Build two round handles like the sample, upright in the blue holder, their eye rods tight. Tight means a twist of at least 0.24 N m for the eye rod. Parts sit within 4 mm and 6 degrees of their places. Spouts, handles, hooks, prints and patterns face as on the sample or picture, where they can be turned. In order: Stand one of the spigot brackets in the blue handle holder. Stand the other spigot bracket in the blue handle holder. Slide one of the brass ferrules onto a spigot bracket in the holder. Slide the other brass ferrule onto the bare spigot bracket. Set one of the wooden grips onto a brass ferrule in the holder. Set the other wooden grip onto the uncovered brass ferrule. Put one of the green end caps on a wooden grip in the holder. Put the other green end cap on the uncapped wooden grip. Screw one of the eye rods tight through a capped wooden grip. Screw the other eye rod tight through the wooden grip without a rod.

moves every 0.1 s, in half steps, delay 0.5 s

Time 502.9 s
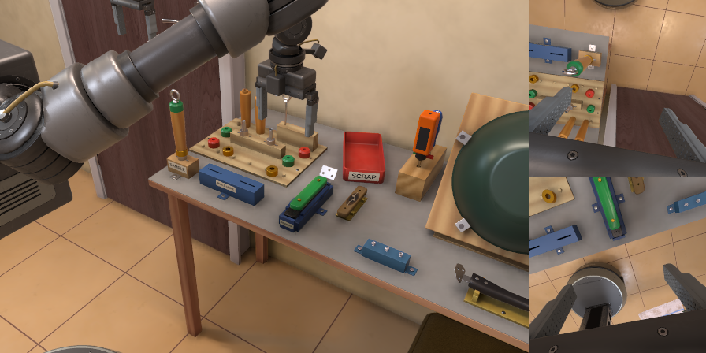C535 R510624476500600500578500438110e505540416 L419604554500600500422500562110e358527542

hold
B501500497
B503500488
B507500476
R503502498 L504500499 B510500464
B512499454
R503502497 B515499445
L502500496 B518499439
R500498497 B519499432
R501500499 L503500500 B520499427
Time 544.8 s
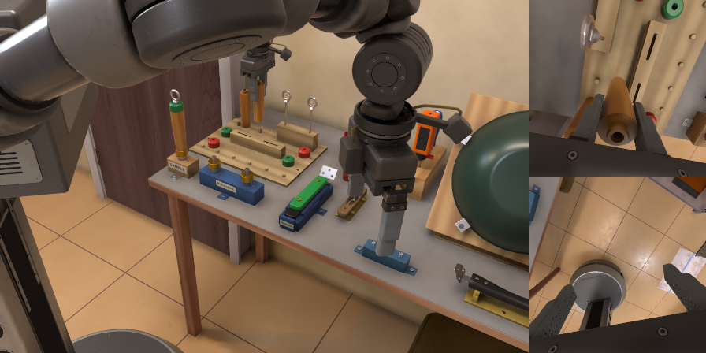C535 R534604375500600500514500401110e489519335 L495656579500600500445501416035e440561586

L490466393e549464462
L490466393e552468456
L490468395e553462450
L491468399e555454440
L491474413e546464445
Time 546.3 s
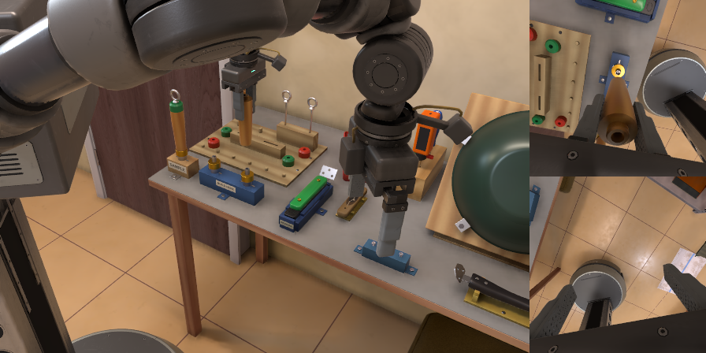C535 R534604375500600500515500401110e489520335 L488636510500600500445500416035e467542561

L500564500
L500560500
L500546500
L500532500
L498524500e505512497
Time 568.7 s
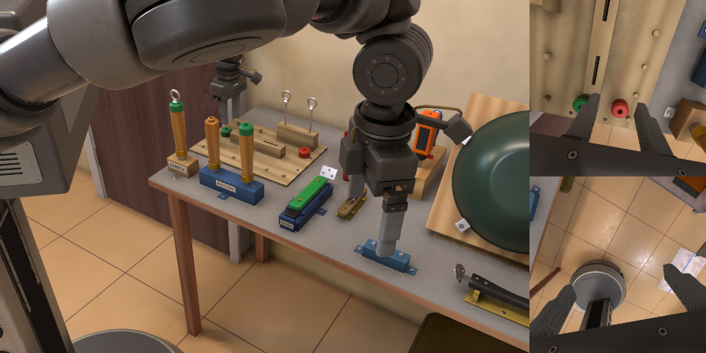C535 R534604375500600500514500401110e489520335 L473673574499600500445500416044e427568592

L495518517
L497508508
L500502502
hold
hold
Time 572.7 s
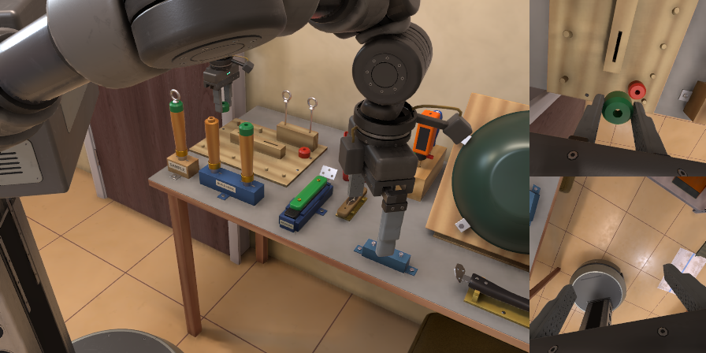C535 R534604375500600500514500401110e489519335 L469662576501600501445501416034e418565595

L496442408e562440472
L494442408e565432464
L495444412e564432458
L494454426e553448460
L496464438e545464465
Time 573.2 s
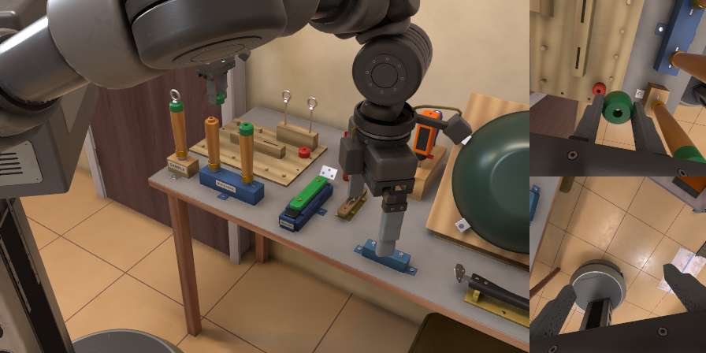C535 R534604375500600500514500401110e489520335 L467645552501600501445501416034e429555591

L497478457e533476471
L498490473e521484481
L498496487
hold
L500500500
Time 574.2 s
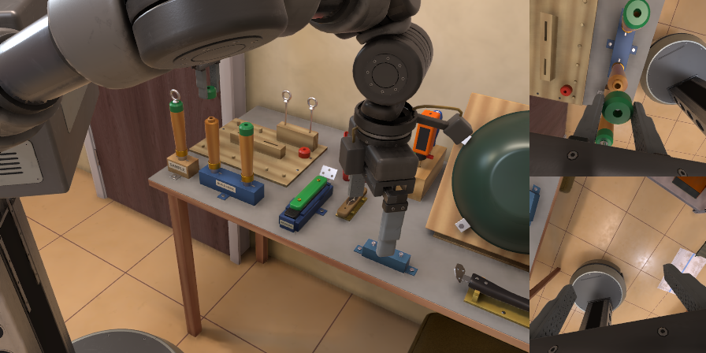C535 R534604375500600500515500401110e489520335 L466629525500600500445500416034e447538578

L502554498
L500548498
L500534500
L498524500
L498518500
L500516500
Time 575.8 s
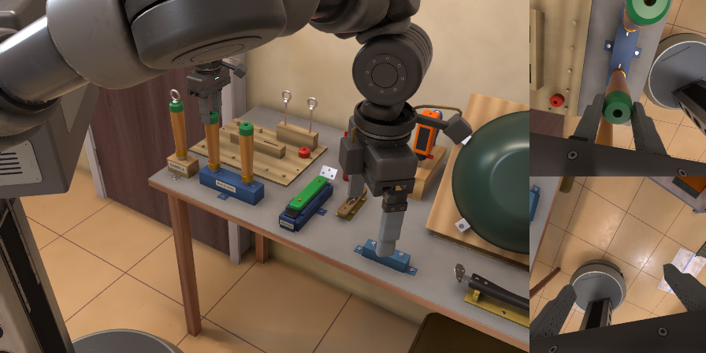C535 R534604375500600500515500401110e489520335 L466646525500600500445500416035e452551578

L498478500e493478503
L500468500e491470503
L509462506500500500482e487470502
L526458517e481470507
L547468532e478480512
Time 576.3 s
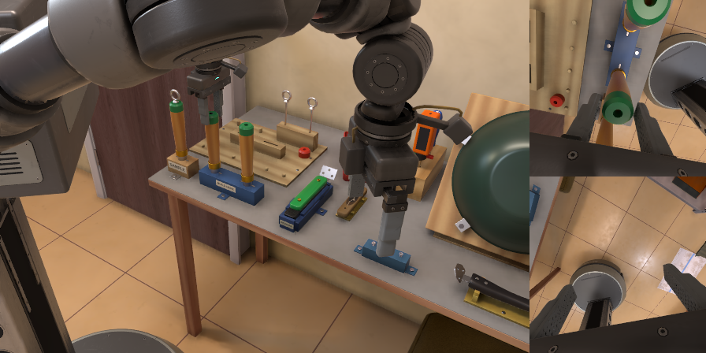C535 R534604375500600500514500401110e489520335 L466645525500600500445500416043e452550578

L569486546e486496508
L584504555e497504504
L588514558
L588516558
L586518557
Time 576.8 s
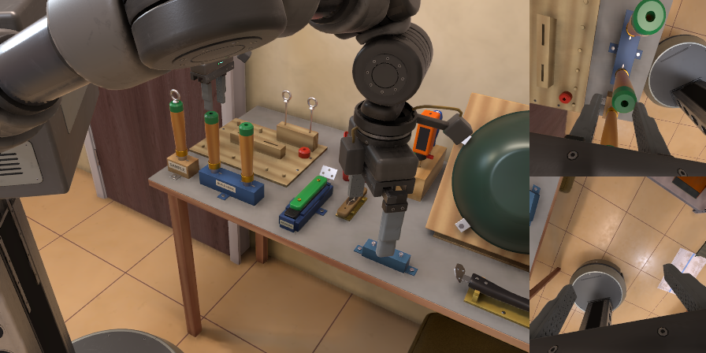C535 R534604375500600500514500401110e489520335 L470636528500600500445500416032e449544578

L586518557
L586518555
L588520558
L589520558e547512461
L586520555e553516454
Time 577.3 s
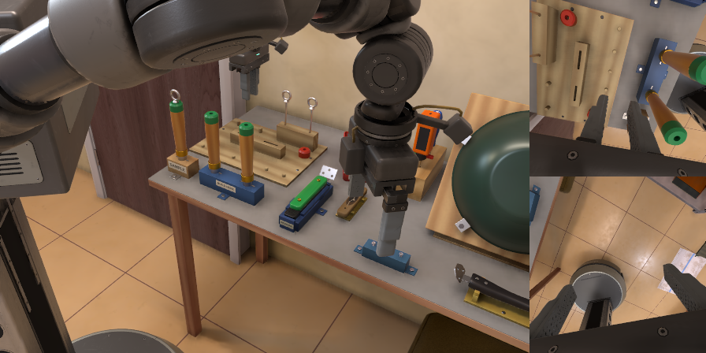C535 R534604375500600500515500401110e489520335 L495638544499600500445499416025e450546578

L582520553e556522447
L575518547
L564516539
L546516528e543542453
L528516517
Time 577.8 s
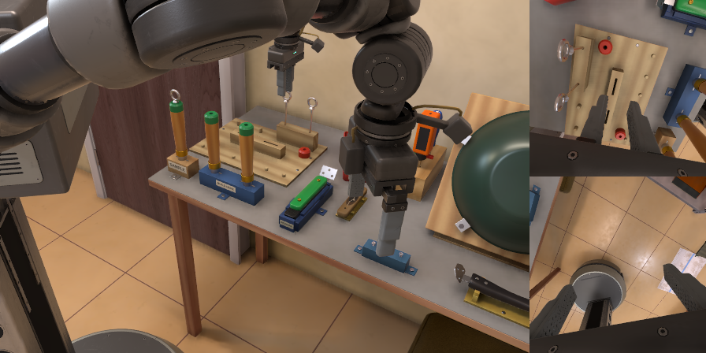C535 R534604375500600500515500401110e489520335 L516643558499600500445499416025e459549571

L514512511
hold
hold
hold
hold
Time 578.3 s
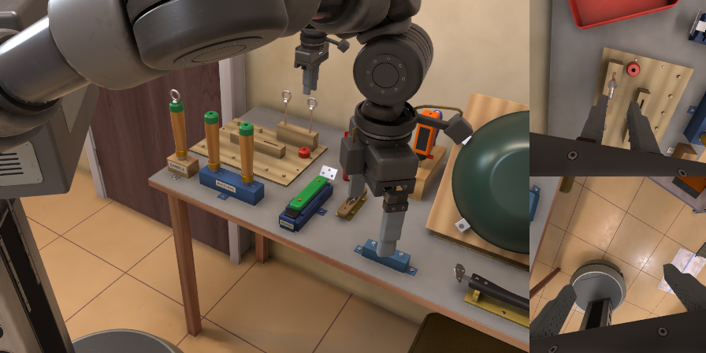C535 R534604375500600500515500401110e489519335 L533648569500600500445499416025e475559555

L500514498
L500528498
L500538500
L500540500
L500532500
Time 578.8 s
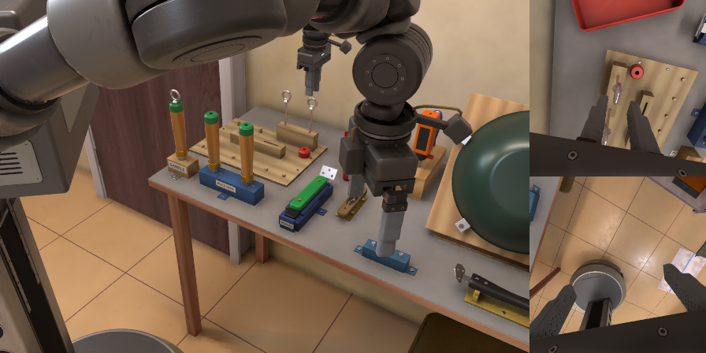C535 R534604375500600500515500401110e489520335 L533648570500600500445500416025e476560553

L500520500
hold
L498502500
hold
L500500500500500500474
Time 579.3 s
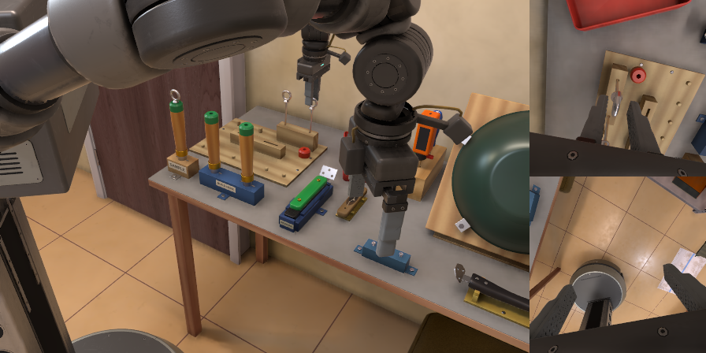C535 R534604375500600500514500401110e489520335 L533657569500600500445500416025e477566552

hold
hold
hold
hold
hold
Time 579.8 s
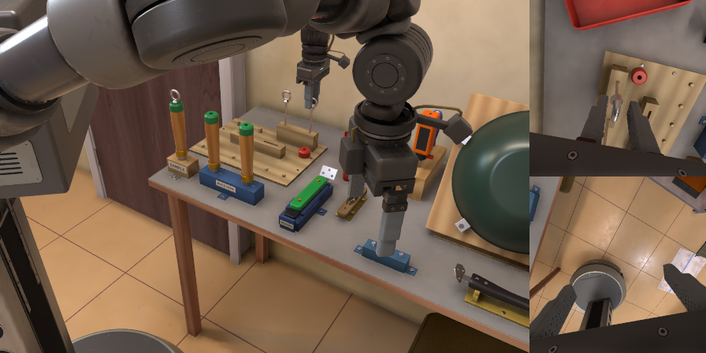C535 R534604375500600500514500401110e489520335 L533658569500600500445500416025e477567552

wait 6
L498484500
L498464500e496480511
L500438502e494464511
L498420500500498500500e492448513
L491404490500482500500e482432523
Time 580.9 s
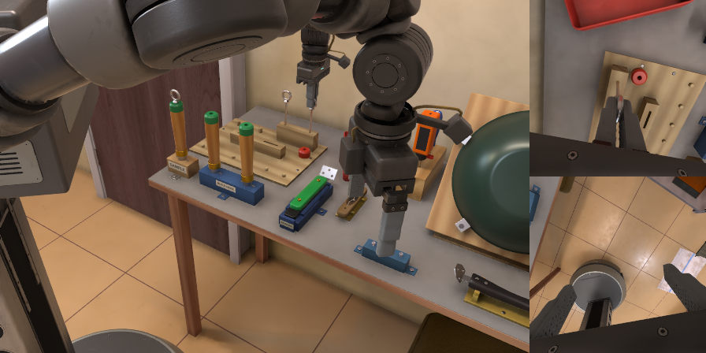C535 R534604375500600500515500401110e489520335 L533658569500600500445500416006e477567552

L483406479500464500500e475432526
L473414467500450500500e466436533
L465430455498442500500e464436530
L460444450498438502500e463442526
L460456449500436502500e468452519
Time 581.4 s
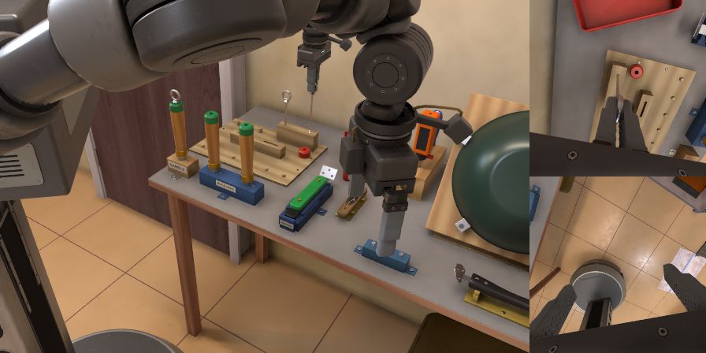C535 R534604375500600500515500401110e489520335 L533641569500600500450500414006e474556556

L462464449500436500500e473460516
L462470449498436500500e476464512
L460474450498436502500e476464508
L459474452498436502500e481470505
L463472453500436500500e484470501
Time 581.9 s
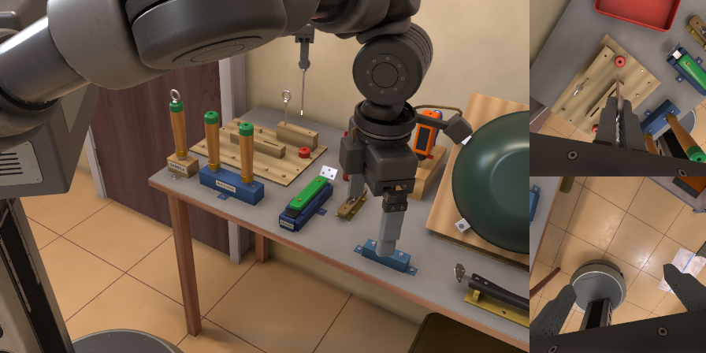C535 R534604375500600500514500401110e489520335 L525624559501600500495500400006e466542563

L464474451500436500500e486474500
L464474451500436502500e486472498
L464474451498436502500e487470496
L464472451498436500500e489474496
L460472449500436500500e489472494
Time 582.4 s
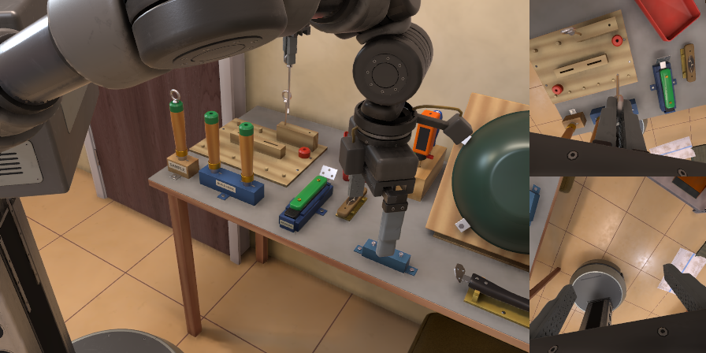C535 R534604375500600500514500401110e489520335 L513615544501600500557500418006e458530566

L458470448500436502500e490466488
L457470444498436502500e490470488
L454470439500436500500
L452474437500440500500e495470481
L457484444498452502500e496466477
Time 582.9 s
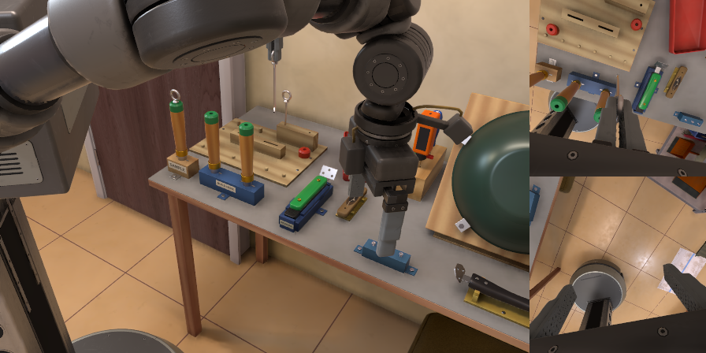C535 R534604375500600500515500401110e489520335 L503608531501600500593499464006e454523565

L462496451498464502500e501478480
L477506470500476502500
L490514486500486502500
L497512495
hold
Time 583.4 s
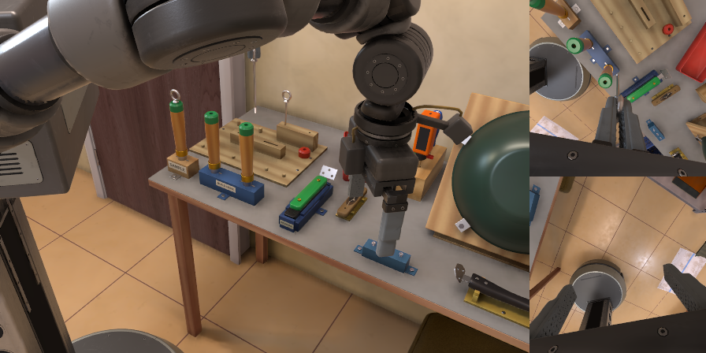C535 R534604375500600500514500401110e489520335 L492602516501600500599499514006e453516562

hold
hold
L502506498
L505516497
L505520497
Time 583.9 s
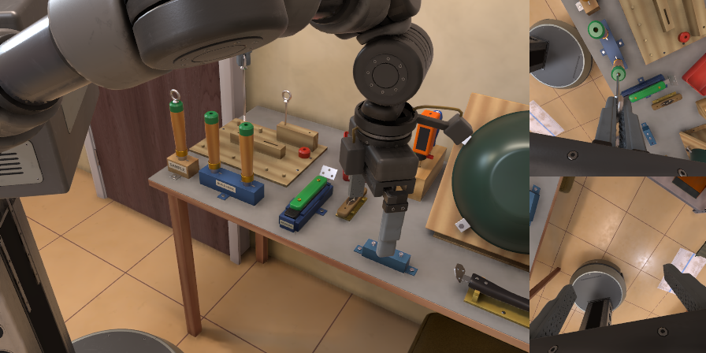C535 R534605375500600500515500401110e489520335 L488604511500600500596500529006e454514559

L502524498
L500536500
L498552502500500498500
L498564502
L498570502e524540502
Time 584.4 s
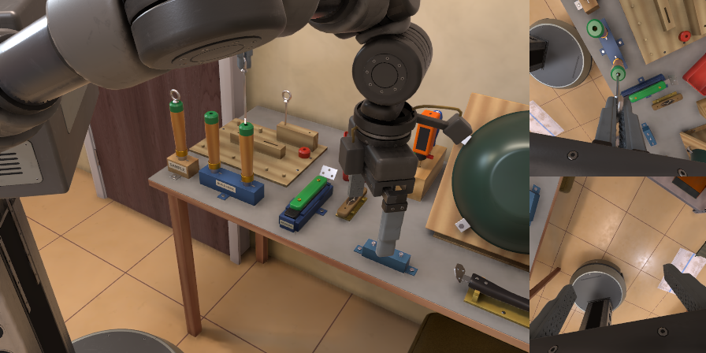C535 R534604375500600500515500401110e489520335 L488606510500600500596500529006e456516558

L498572502e525542498
L500570502e524546500
L500562500e522544500
L498550500e519536497
L498534500e513526496
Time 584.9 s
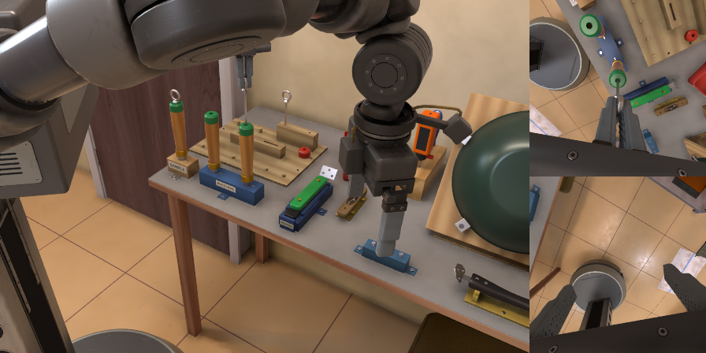C535 R534604375500600500514500401110e489520335 L488619510500600500596500529006e460523559

L500522500e506514501
L500514500
L498512500
hold
L500506500
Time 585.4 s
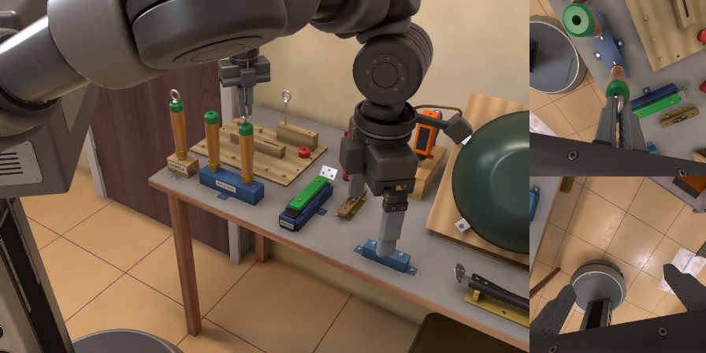C535 R534604375500600500515500401110e489520335 L488636510500600500596500529006e467535558

hold
hold
L500506502498544500500
L500506502498590500500
L500504502500610500500e500496498
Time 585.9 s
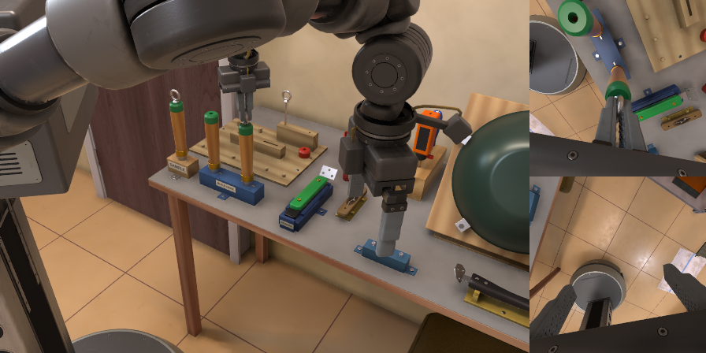C535 R534604375500600500515500401110e489520335 L488638510501600501596499529006e468537558

L500504500500612500500
L502504500500614500500
L502504500500612500500e501496496
L500504500500612500500e499508506
L500504500500612500500
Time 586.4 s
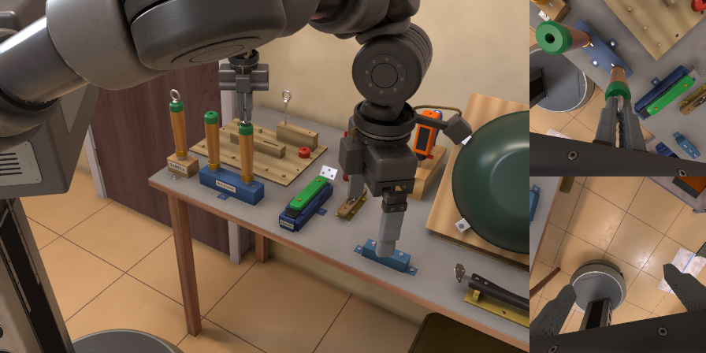C535 R534604375500600500514500401110e489520335 L488638510501600500597500477006e468536558

L502504500500612500500
L502504500500612500500
L500504500500612500500
L500504500500612500500e500494498
L500502500500612500500
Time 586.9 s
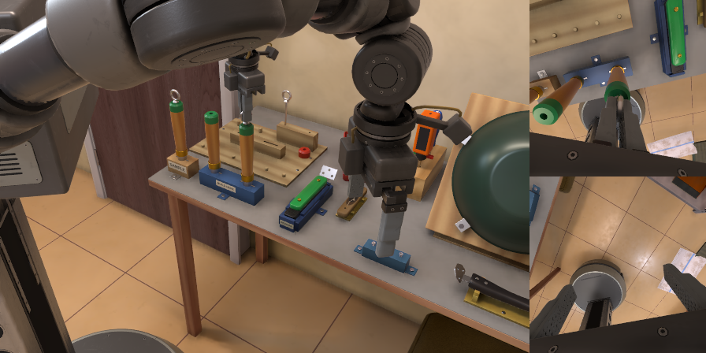C535 R534604375500600500514500401110e489520335 L488638510500600500530500404006e468537558

L500502500500612500500
L500502500500612500500
L500502500500612500500e499508508
L500502500500612500500
L500502500500612500500
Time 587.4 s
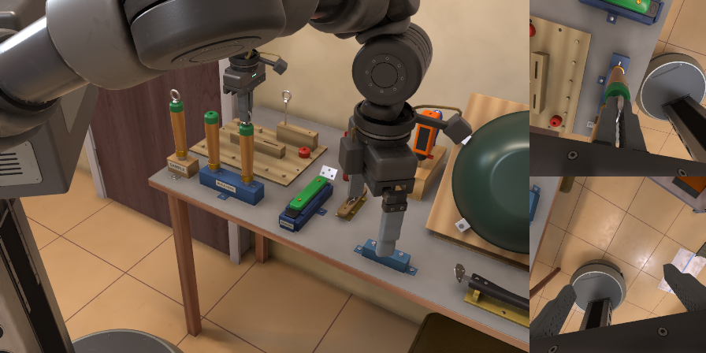C535 R534604375500600500514500401110e489520335 L488638510500600500433500425006e468536557

L500502500500612500500
L500502500500612500500
L500502500498612500500
L498500500498604500500e498492498
L498500500500566498500
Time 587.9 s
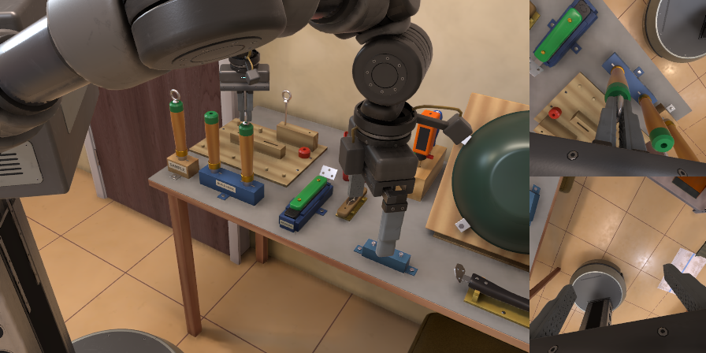C535 R534604375500600500515500401110e489520335 L488638510500600500400500509006e468536558

hold
L500500500500504500500
hold
hold
L500500500498500500537
